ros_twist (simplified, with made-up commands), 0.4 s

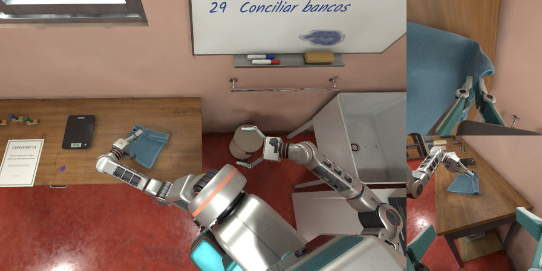R 291 329 1073, -42 77 -48, 82 55 16, 144. L 10 806 865, 83 24 -51, 49 14 86, 6. Camera 6 293 1942, 22 21 -95, 70 -72 0

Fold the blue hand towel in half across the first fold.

right_twist: {linear: {x: 0.000, y: 0.000, z: 0.000}, angular: {x: 0.00, y: 0.00, z: 0.00}}
right_gripper: {position: 0.144}
left_twist: {linear: {x: -0.001, y: -0.002, z: -0.002}, angular: {x: 0.00, y: 0.00, z: 0.00}}
left_gripper: {position: 0.004}
